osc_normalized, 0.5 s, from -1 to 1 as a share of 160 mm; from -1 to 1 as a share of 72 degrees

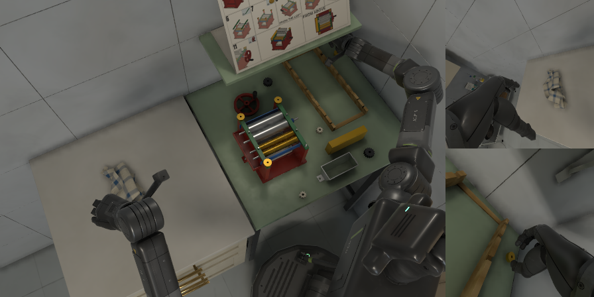R 333 -838 47, -7 -33 -94, 78 -61 16, 33, tips 15 23 124, 24 71 125, 6 70 125, -10 40 66, -22 39 59. L 596 151 387, 0 0 -100, -100 0 0, 96, tips 15 12 123, 21 -106 124, 4 -106 125, -13 -107 122, -28 -104 102. Base. Camera 241 254 1329, 22 -36 -91, -89 -45 -3

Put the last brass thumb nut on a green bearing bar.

[-0.015, -0.034, -0.028, 0.015, -0.005, 0.007, 0.33, 0.000, 0.000, 0.000, 0.000, 0.000, 0.000, 0.000, 0.000, 0.000, 0.000, 0.000, 0.000, 0.000, 0.000, 0.000, 0.000, 0.002, 0.000, 0.000, 0.000, 0.000, -1.00, 0.000, 0.000, 0.000, 0.000, 0.000, 0.000, 0.000, 0.000, 0.000, 0.000, 0.000, 0.000, 0.000, 0.000, 0.000, 0.000, 0.000, 0.000]
